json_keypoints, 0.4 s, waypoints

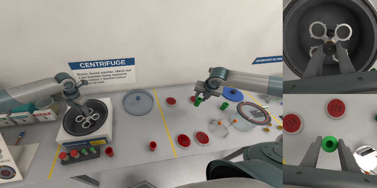R 490 -547 183, 27 -23 -94, -65 -76 0, 41. L 625 179 148, 0 0 -100, -66 -75 0, 30. Base. Head -18 46. Camera 133 -27 748, 66 -21 -72, -31 -95 0
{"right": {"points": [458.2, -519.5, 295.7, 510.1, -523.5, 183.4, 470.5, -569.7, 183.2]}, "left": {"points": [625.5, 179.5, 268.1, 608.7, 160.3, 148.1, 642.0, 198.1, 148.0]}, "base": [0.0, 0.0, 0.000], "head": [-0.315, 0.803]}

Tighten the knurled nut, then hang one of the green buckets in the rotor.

{"right": {"points": [458.1, -519.4, 296.0, 506.8, -527.2, 183.7, 473.7, -565.8, 183.6]}, "left": {"points": [624.9, 178.9, 268.3, 604.5, 155.6, 148.4, 644.9, 201.9, 148.3]}}
